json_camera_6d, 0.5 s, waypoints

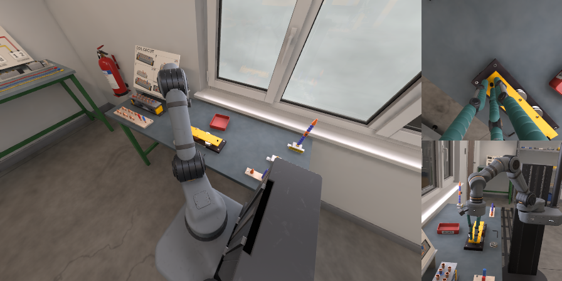R -181 -102 901, -1 65 76, 52 -65 56, 18. Base. Head -59 49. Camera 669, 0 -66 -75
{"arm": {"position": [-0.181, -0.102, 0.901], "rotation": [-0.855, -0.399, 0.332, 0.519, -0.648, 0.557], "gripper": 0.018}, "base": [0.000, 0.000, 0.000], "head": [-1.031, 0.854]}

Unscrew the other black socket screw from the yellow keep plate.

{"arm": {"position": [-0.181, -0.102, 0.900], "rotation": [-0.737, -0.517, 0.436, 0.676, -0.559, 0.480], "gripper": 0.000}, "base": [0.000, 0.000, 0.000], "head": [-1.031, 0.855]}
